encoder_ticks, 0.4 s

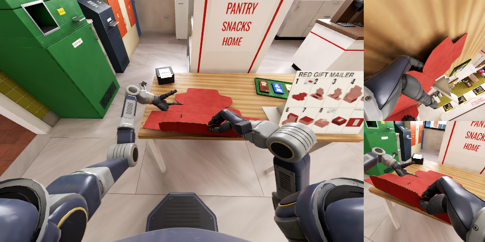R joints 67 33 -62 142 49 -90 44, 374 -114 958, 13 53 -84, 98 3 17, 0, tips 15 42 124, 19 54 125, 4 52 125, -12 50 121, -27 50 109. L joints 4 48 1 49 65 -92 94, 622 22 882, 7 -97 22, -6 21 97, 96, tips 15 12 123, 21 -101 126, 4 -106 125, -13 -107 122, -28 -104 102. Torso joints 490. Base. Head 0 52. Camera 109 -1 1344, 61 0 -79, 0 -100 0
2816,2419,1341,3666,2603,1028,2548,0,15,42,124,19,54,125,4,52,125,-12,50,121,-27,50,109,2090,2592,2061,2605,2786,1006,3115,96,15,12,123,21,-101,126,4,-106,125,-13,-107,122,-28,-104,102,490,0,0,2048,2047,2640

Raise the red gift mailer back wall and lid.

3029,2201,1135,3653,2490,1048,2337,0,17,73,108,20,34,116,5,44,120,-12,47,119,-27,50,109,2096,2595,2081,2561,2833,1018,2938,96,15,12,123,21,-106,124,4,-105,125,-13,-106,122,-28,-104,103,489,0,0,2048,2045,2638
